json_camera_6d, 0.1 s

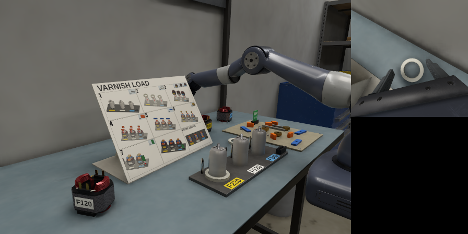R -38 20 1131, -54 82 18, -5 -24 97, 88. Base. Camera 331, 0 -97 -25
{"arm": {"position": [-0.038, 0.020, 1.131], "rotation": [-0.838, -0.518, -0.170, -0.047, -0.242, 0.969], "gripper": 0.088}, "base": [0.000, 0.000, 0.000]}

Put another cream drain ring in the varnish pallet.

{"arm": {"position": [-0.038, 0.036, 1.136], "rotation": [-0.838, -0.519, -0.167, -0.043, -0.242, 0.969], "gripper": 0.088}, "base": [0.000, 0.000, 0.000]}
